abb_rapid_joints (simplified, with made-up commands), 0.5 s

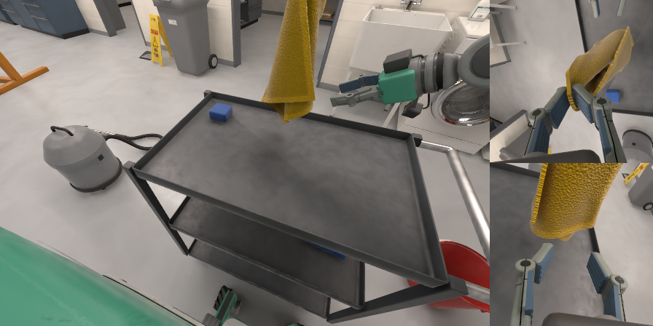R joints 88 33 100 95 -77 -42 -26, 585 -6 1018, 24 81 -53, 97 -20 14, 44. L joints 140 17 72 71 -63 -82 -41, 583 107 1269, 47 -11 -88, -88 0 -47, 3. Torso joints 240. Base. Head 23 47. Camera 117 30 1242, 62 26 -74, 39 -92 0
T_ROB_R: MoveAbsJ [87.7,32.8,100.0,95.0,-77.1,-42.2,-26.1], v10, fine, tool0;
T_ROB_R: g_MoveTo 43.8;
T_ROB_L: MoveAbsJ [139.6,17.1,71.6,70.5,-62.8,-81.5,-41.2], v10, fine, tool0;
T_ROB_L: g_MoveTo 3.4;
Set_torso [240.2];
Set_base [0.0,0.0,0.0];
Set_head [23.0,47.5];

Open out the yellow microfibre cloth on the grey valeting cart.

T_ROB_L: MoveAbsJ [139.7,17.1,71.6,70.6,-62.8,-81.4,-41.2], v10, fine, tool0;
T_ROB_L: g_MoveTo 0.0;
Set_base [0.0,-0.1,0.0];
